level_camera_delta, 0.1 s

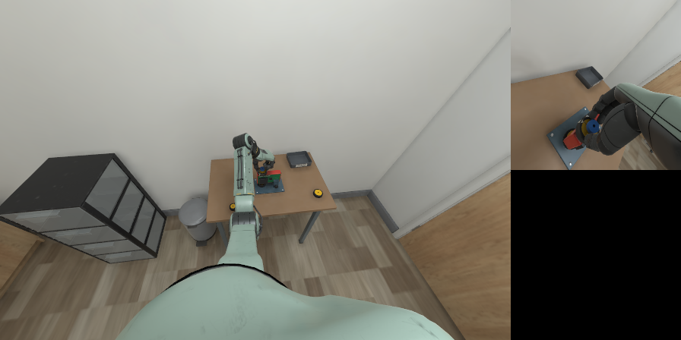R 39 692 646, -4 100 -1, 89 4 46, 32, tips 19 30 149, 31 81 150, 8 81 150, -13 48 80. Base. Head -26 48. Camera 863, 0 74 67, 100 0 0

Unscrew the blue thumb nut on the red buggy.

R500499501499537499494t500505500i499496500m500497500r500500500 B500500500
